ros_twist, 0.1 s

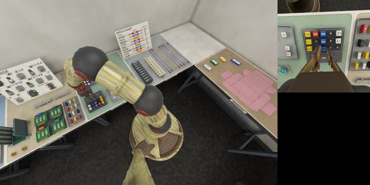R 560 265 71, 0 -1 -100, 11 99 -1, 19. Camera 28 156 885, 35 -28 -89, -62 -79 1

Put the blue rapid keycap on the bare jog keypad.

twist: {linear: {x: -0.006, y: 0.000, z: -0.034}, angular: {x: 0.03, y: -0.02, z: -0.04}}
gripper: {position: 0.014}
